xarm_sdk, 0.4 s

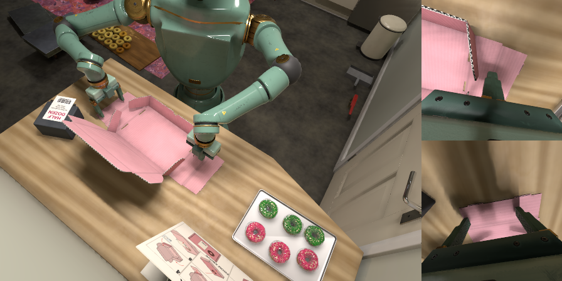R 427 -293 23, 5 12 -99, -91 41 1, 100. L 586 118 46, 0 -1 -100, 40 91 -1, 0. Base. Camera 1021 162 873, -53 -2 -85, -18 98 8
right.set_servo_cartesian([427.0, -293.0, 23.4, 179.7, 7.7, -114.5])
right.set_gripper_position(774)
left.set_servo_cartesian([585.8, 117.5, 46.5, -179.3, 0.2, 156.1])
left.set_gripper_position(0)
base.move(0.0, 0.0, 0.0)

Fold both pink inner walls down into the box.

right.set_servo_cartesian([425.0, -299.1, 62.9, 178.6, 6.9, -127.6])
left.set_servo_cartesian([600.8, 135.8, 50.7, -179.5, 0.4, 156.2])
